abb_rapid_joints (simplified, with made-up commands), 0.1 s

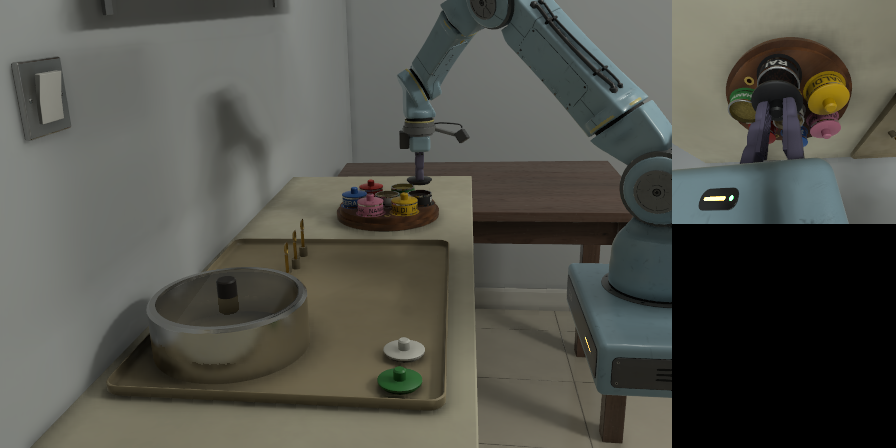R joints 27 39 -24 93 4 61 -82, 464 -368 97, 1 1 -100, -12 99 1, 15. Torso joints 527. Base. Camera 369 1107 457, 18 -94 -30, -98 -18 -5
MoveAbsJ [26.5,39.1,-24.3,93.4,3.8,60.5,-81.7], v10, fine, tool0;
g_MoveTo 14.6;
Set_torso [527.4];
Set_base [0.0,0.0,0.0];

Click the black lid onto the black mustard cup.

MoveAbsJ [26.9,40.2,-23.7,94.2,5.0,58.3,-81.5], v100, fine, tool0;
g_MoveTo 0.0;
Set_base [0.0,-0.2,0.0];
